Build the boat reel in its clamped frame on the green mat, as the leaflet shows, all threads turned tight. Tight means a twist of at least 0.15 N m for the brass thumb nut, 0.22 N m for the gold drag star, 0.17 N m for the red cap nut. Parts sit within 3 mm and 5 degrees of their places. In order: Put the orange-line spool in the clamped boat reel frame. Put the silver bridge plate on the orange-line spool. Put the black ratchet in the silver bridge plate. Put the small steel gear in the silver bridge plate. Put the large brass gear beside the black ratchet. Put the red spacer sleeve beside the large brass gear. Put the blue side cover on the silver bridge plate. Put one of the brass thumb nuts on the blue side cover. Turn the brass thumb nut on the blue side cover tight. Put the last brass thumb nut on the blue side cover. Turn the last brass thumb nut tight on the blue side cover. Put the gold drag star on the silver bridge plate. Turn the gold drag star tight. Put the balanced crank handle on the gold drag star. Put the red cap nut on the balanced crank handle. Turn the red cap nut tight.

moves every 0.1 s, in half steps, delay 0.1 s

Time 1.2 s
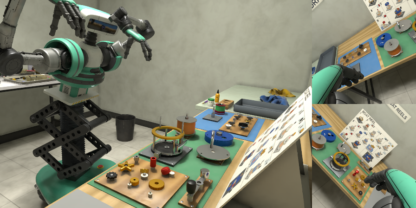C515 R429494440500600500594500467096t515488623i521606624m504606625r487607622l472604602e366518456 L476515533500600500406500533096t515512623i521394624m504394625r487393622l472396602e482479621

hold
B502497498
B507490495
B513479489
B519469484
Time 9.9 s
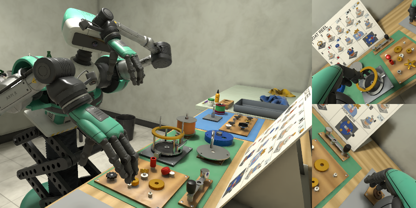C515 R476563358500600501596500470096t515488623i521606624m504606625r487607622l472604602e382556383 L472529445500600499415500553096t515512623i521394624m504394625r487393622l472396602e506511516

Ri502500500r500456492l502471507
Rm502500500r502437465l506442492
Ri502500500r503451448l507441464
Rr502477456l505465455
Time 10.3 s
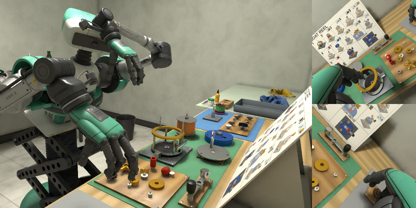C515 R476563358500600501596500470096t515488623i523606624m505606625r488551602l475560605e382556383 L472529445500600499415500553096t515512623i521394624m504394625r487393622l472396602e506511516

Rl501491465
Rr500500495l500500488
Rr500500498l501500498
Rr500500498l501500498 Li499500500m500504500
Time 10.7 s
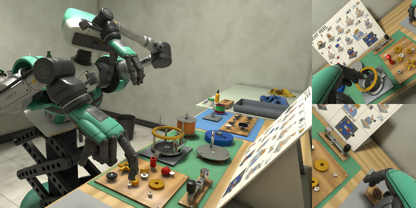C515 R476563358500600501596500470096t515488623i524605624m506606625r490540569l478538563e382556383 L472529445500600499415500553096t515512623i521394624m504394625r487393622l472396602e506511516

Li498500500m500524497r500516501l500505502
Rr500500498 Li496500500m501551480r500544493l502529507
Rl500500499 Li495500500m502556456r502563465l506558492
Rr500501499 Lm502536456r503549448l507559464
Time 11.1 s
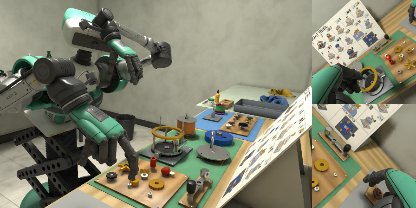C515 R476563358500600501596500470096t515488623i524605624m506606625r490540567l479539561e382556383 L472529445500600499415500553084t515512623i518395624m505432615r487424620l473413608e506511516

Lm501513472r502521456l505535455
Lm501503491r501504479l501509468
Lm500501495r500501496l500500488
Rt500502500i500496501m500498500 Lt500499500i500502500r500501495l501499494
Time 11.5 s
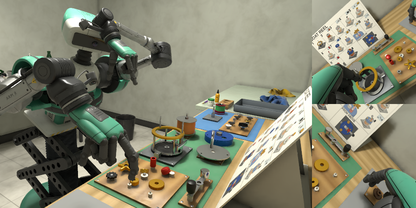C515 R476563358500600501596500470096t515488623i524605624m506606625r490540566l479539560e382556383 L472529445500600499415500553071t515512623i515396624m506456578r490460570l478461565e506511516

Rt500507501i500490501m500493500 L509502504500506500500t500493501i500507501r500500496
Rt500511501i500486501m500488500 L520506510500512500500t500488502i500512501e514498531
Rt500514501i500488500m500488500 L532510517500520500500t500486500l500500499e525496559
Rt500512501i500489500m500488500 L543514523500528500500t500487495e530500578
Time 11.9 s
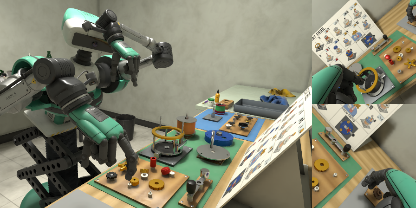C515 R476563358500600501596500470084t515496624i524593626m506597625r490540566l479539560e382556383 L475530446500600500419500558057t515504624i515408627m506456575r490460567l479461560e507511519

Rt500511500i500489500m500488500 L553518529500536500500t500489491i500506491e536520586
Rt500512500i500489500m500488500e500500500 L563522532500542500500t501488484i500509486e537544587
Rt500511500i500489500m500488500 L563528531500546500500t501490486i501511483
Rt500511500i500495500m500489500 L560528529499548502500t501489491i501509489
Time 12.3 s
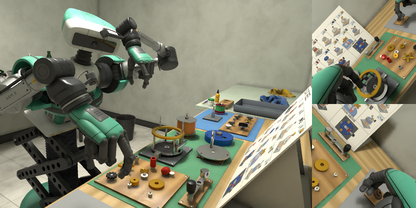C515 R476563358500600501596500470056t515511625i524580626m506583625r490540566l479539560e382556383 L487534453500600500438500579035t516487613i516418616m506456575r490460566l479461560e515515536

Ri500495500m500495500 L555528530499550502500t500489496i501510495e519570569
Rt500502500m500496500 L553528529500550500500t500494499i501510499e511566560
Ri500498500m500499500 L556532528500550500500i501506499e504556557
Rt501509498i499494499m500494499r500500498l500501498 L556532528500552500500i500504500
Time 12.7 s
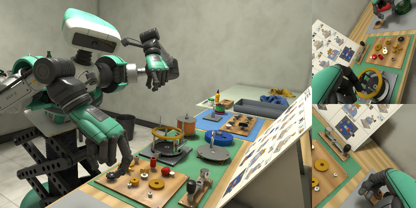C515 R476563358500600501596500470041t515519625i524574626m506575625r490540566l479539560e382556383 L499541459500600500471500596018t517477606i517430608m506456575r490460566l479461560e519530552

Rt500502500i500499500m500499500r500500499l500500499 L553532529500552500500
L554532527500550500500t500499500i500501500
Ri500503500r500500501 L554532527500550500500i500502499
L554534527500550500500t500495499i501505498m500500498r500499498l500500498
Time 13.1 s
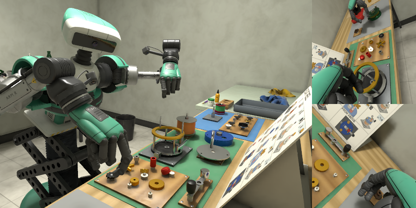C515 R476563358500600501596500470037t515521625i524572625m506573625r490540565l478539559e382556383 L511548465500600500509500600017t517476607i517432608m506456575r490460566l479461560e519539561

Ri500501500 L555536530500544500500t500499500i500501500m500500499r500499500l500500499
L557540530500536500500t501499500i500499501m500500501l500501500
L557542530501530498500m500500501r500500501l500500501
L556544528501526498500
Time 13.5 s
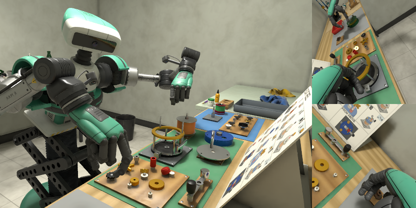C515 R476563358500600501596500470038t515520625i524574625m506573625r490540566l478539559e382556383 L524556471499600500539501592014t517474606i517434608m506457574r490459566l478461559e518545563

L546540524500522500500i500499500
L536536518500518500500
L521530512
L507526505503504499500e498502506
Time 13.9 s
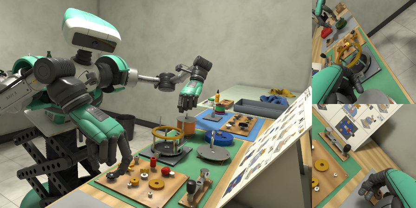C515 R476563358500600501596500470038t515520625i524574625m506573625r490540566l478539559e382556383 L533565475499600499553501585014t518474606i517432608m506457574r490459566l478461560e518549563

L499514502
L500504500
L500500500
hold
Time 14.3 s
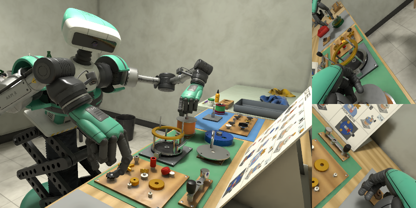C515 R476563358500600501596500470038t515520625i524574625m506573625r490540566l478539559e382556383 L534568476500600500553500585014t518474606i517432608m506457574r490459566l478461560e517549564

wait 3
R499498502 L498498499
hold
R498498499
hold
hold
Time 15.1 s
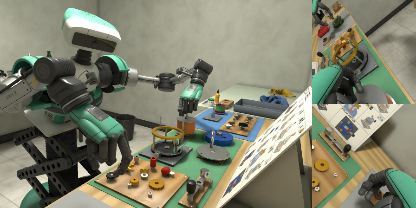C515 R476563359500600501596500470038t515520625i524574625m506573625r490540566l478539559e382556383 L534567476500600500553500585014t518474606i517432608m506457574r490459566l478461560e517549564

L507506498498498499500
L515514495496498499500
L512518496
L504518500
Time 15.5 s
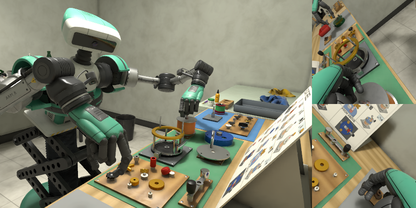C515 R476563358500600501596500470038t515520625i524574625m506573625r490540566l478539559e382556383 L535569475500600499552501585014t518474606i517432608m506457574r490459566l478461560e517550564

L499512502
hold
hold
Lt500497500i500503500
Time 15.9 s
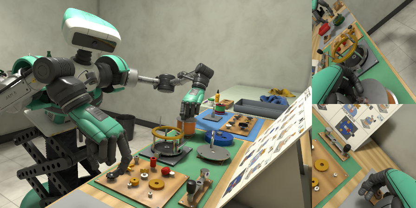C515 R476563358500600501596500470038t515520625i524574625m506573625r490540566l478539559e382556383 L536571475501600499552501585014t518474606i517432608m506457574r490459566l478461560e517551564

Lt500495500i500505500
L500500500
Li501505500
Lt500498500i501505500
hold
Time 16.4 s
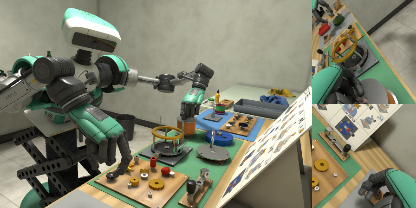C515 R476563358500600501596500470038t515520625i524574625m506573625r490540566l478539559e382556383 L536571475501600499552501585007t518469606i518437608m506457574r490459566l478461560e517551564

Lt500498500i500505500
Lt500497500i500505500
Lt500497500i499500500
Lt500499499i500502499
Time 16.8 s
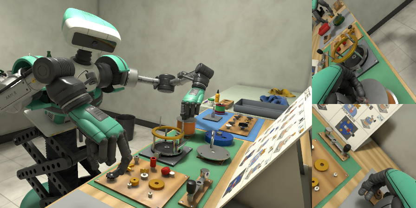C515 R476563358500600501596500470038t515520625i524574625m506573625r490540566l478539559e382556383 L536571475501600499552501585003t517467607i518442608m506457574r490459566l478461560e517551564

Lt501493495i502507495m500500498r500500497l501500498
Lt502488492i503513492m500500497
Lt502486493i503514492m500500497r500500497l501500497
Lt501486493i502515492m500500497r500500497l501500497
Lm500500497r500500497
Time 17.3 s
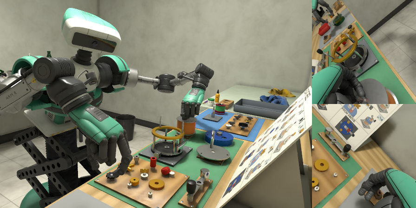C515 R476563358500600501596500470038t515520625i524574625m506573625r490540566l478539559e382556383 L536572475501600499552501585001t518466606i518443607m506457571r490460564l479461557e517551564

L500494500t501487494i502513493m500500497r500500497l500500498
L500488500m500500497r500500497l500500498
L500480500m500500497l500500498
L499476502t503487492i498513491m500500497r500499497l500499498
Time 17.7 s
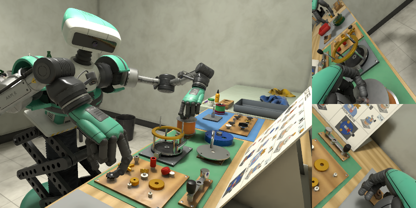C515 R476563358500600501596500470038t515520625i524574625m506573625r490540566l478539559e382556383 L536571475500600499552501585000t516465606i523444608m506457568r490460560l479461554e517551564

L497474501t503486492i498514490m500500497l500499498
L498472499t504484491i499516489
L500480500m500499498r500499498l500499499
hold
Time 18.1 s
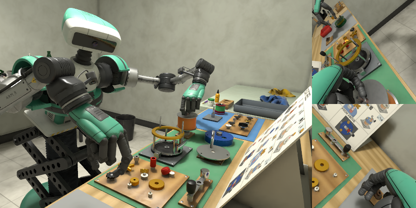C515 R476563358500600501596500470038t515520625i524574625m506573625r490540566l478539559e382556383 L536566475501600499553501585001t516465606i519443609m506456564r490459558l479460552e518549563

hold
Lm500499499r499499499l500499499
hold
L499490497
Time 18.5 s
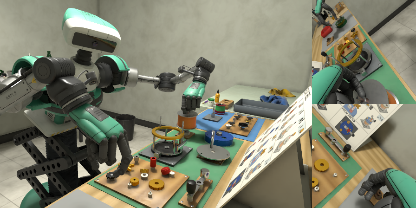C515 R476563358500600501596500470038t515520625i524574625m506573625r490540566l478539559e382556383 L536565475501600499553501585001t518466607i518443609m506455563r490458556l478459551e518549563

L496474494500502500500
L491456484500506500500
L484440470497510501500
L475438452499512502500e508472445
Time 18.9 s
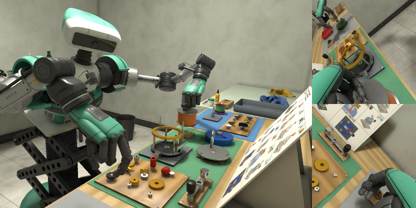C515 R476563358500600500596500470038t515520625i524574625m506573625r490540566l478539559e382556383 L535560473500600499554501584002t518466607i518443609m506455562r490458556l478458551e518547560

L464448433500512500500e507468432
L456458419500512500500e501474423
L454462414497510501500e496476419
L454464414497510501500e491474417
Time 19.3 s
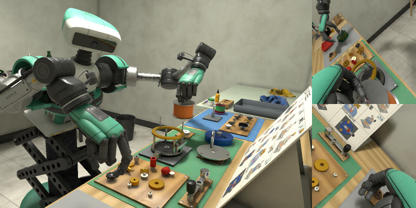C515 R476563358500600500596500470038t515520625i524574625m506573625r490540566l478539559e382556383 L528549460499600498562502579002t518466607i518443609m506455562r490458556l478458551e520541545

L454466414497512501500e484470417
L456470419497512501500
L459478427497510501500
L470492444498510499500
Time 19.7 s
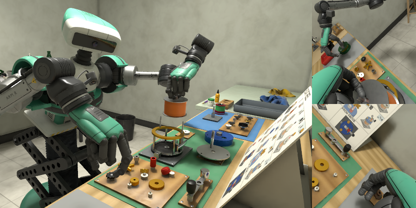C515 R476563358500600500596500470038t515520625i524574625m506573625r490540566l478539559e382556383 L518542441498600497568504573002t518466607i518443609m506455562r490458556l478458551e516535527

R499498502 L482510468498508499500t502484491r500499500
L490512486
L497506497
hold
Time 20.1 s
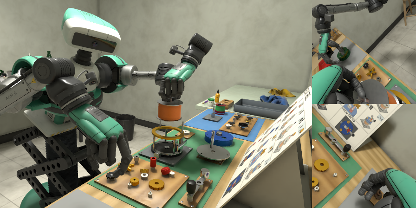C515 R476563358500600501596500470038t515520625i524574625m506573625r490540566l478539559e382556383 L513543432497600496572504569002t518466607i518443609m506455562r490457556l478458551e513534518

hold
hold
L499516502499502502500
L499536502
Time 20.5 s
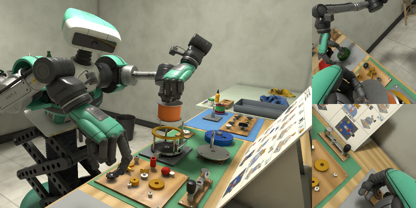C515 R476563358500600501596500470038t515520625i524574625m506573625r490540566l478539559e382556383 L513544432497600496572505569002t518466607i518443609m506455562r490457556l478458551e513534519

L499544502
L499540502t501485492i504517488
L499522502
hold
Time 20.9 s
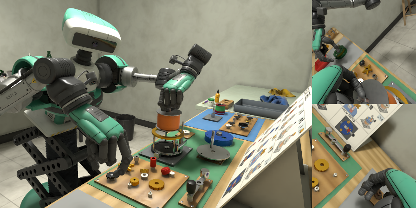C515 R476563358500600501596500470038t515520625i524574625m506573625r490540566l478539559e382556383 L513553432497600496573505569002t518466607i518443609m506455562r490457556l478458551e514540520

hold
L499498502500502500500
hold
hold
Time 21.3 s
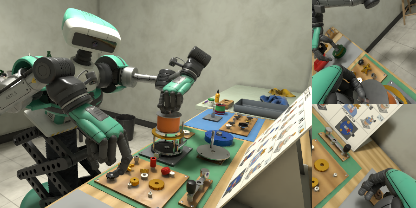C515 R476563358500600501596500470038t515520625i524574625m506573625r490540566l478539559e382556383 L513554432497600496573505568002t518466607i518443609m506455562r490457556l478458551e514541521

L500502500500498500500e502496505
L501510498501498498500
L500510500
L500508500
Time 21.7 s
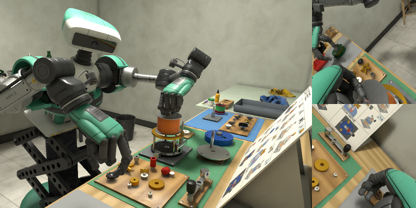C515 R476563358500600501596500470038t515520625i524574625m506573625r490540566l478539559e382556383 L514555432497600496573505569002t518466607i518443609m506455562r490457556l478458551e515540521

L499508502
L499508502
hold
hold
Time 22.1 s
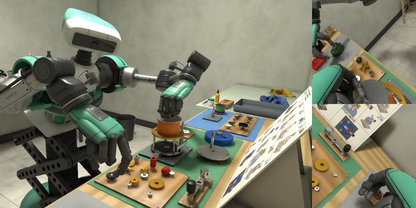C515 R476563358500600501596500470038t515520625i524574625m506573625r490540566l478539559e382556383 L514557432497600496573505569002t518466607i518443609m506455562r490457556l478458551e515542522

hold
L497512501
L497526501
L499536502
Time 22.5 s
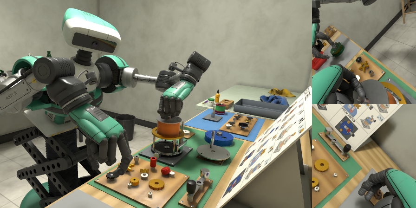C515 R476563358500600501596500470038t515520625i524574625m506573625r490540566l478539559e382556383 L514559432497600496573505569002t518466607i518443609m506455562r490457556l478458551e515543522

L499536502
L497530501
L497520501
L499516502
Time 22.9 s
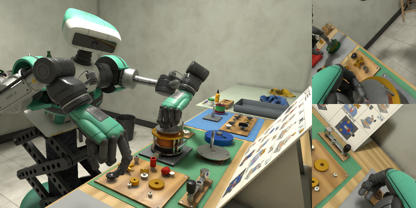C515 R476563358500600501596500470038t515520625i524574625m506573625r490540566l478539559e382556383 L514567432497600496573504569002t518466607i518443609m506455562r490457556l478458551e515547523

L500514500
L500508500
Lt501485493i504517487
hold
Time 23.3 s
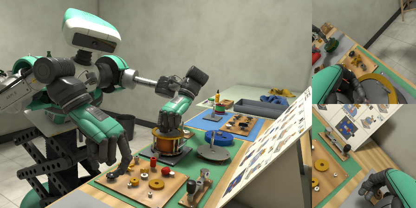C515 R476563358500600501596500470038t515520625i524574625m506573625r490540566l478539559e382556383 L514570432497600496573505569002t518466607i518443609m506455562r490457556l478458551e515549524

hold
L497502501t501492496i502509494
Lt500500499i500500501
L500500500t500501500i500499500
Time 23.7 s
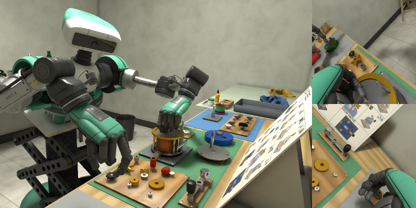C515 R476563358500600501596500470038t515520625i524574625m506573625r490540566l478539559e382556383 L514570432497600496573505569002t518466607i518443608m506455562r490457556l478458551e515549524

Lt500502500i499498500
Lt500503501i499498500
Lt500503501i499497500
Lt500508501i499490500m500501504r500502504l500501503
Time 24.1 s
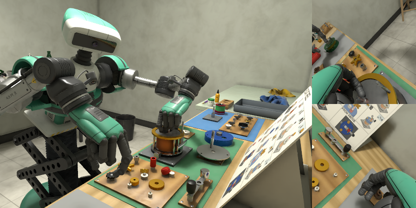C515 R476563358500600501596500470038t515520625i524574625m506573625r490540566l478539559e382556383 L514570432497600496573504569005t518468607i518442609m506455562r490457556l478458551e515549524

Lt499508501i499490499m500502507r500501503
Lt499508500i499495499m500501508r500502507l501502506
Lt499504499i500500499m500501507r500500504l500501503
Lt500499499m500500506r500501507l501502506
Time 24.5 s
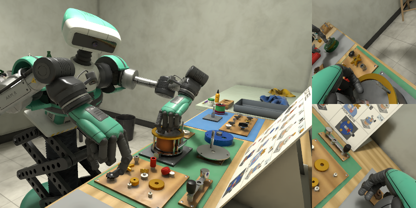C515 R476563358500600501596500470038t515520625i524574625m506573625r490540566l478539559e382556383 L513570432497600496573504569016t517476607i517432608m506457569r490458560l478459554e515549524

Lt500495498i501504498m500500503r500501504l501501503
Lt501489497i502508496m500500498r500501500l501500500
Lt501484495i502513494r500500497
Lm500500497l501500497
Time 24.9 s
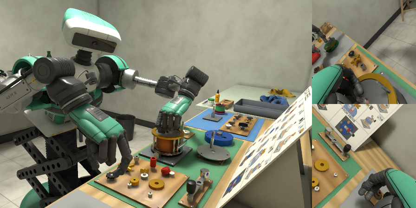C515 R476563358500600501596500470038t515520625i524574625m506573625r490540566l478539559e382556383 L514570432497600496573504569011t517472605i518437606m506457573r490460565l479461559e515549524

Lt500505502i499493504m500500502r500500502l500500502
L500488500t499507502i498491504r500500502l500500502
L500472500t500509503i498490504r500500502l500500502
L510454502502496501500t500503501i499497501m500500502r500500501l500500501e500468494
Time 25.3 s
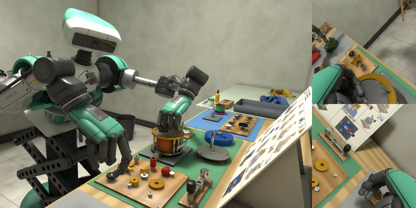C515 R476563358500600501596500470038t515520625i524574625m506573625r490540566l478539559e382556383 L514569432497600496573504569008t518470605i518436607m506457573r490460565l479461558e515549524

L533442504503492499500i500501500r500500501
L564446505501482498500t500498500
L591466507501472498500
L608486509503464497500
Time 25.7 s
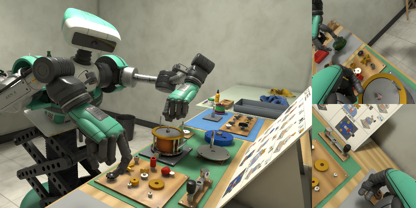C515 R476563358500600501596500470038t515520625i524574625m506573625r490540566l478539559e382556383 L521558433498600497567504574012t518473606i517433608m506457574r490460566l478461559e515541522

L612502510503460497500
L603518511501466496500
L588534510501478496500
L564542505501486496500
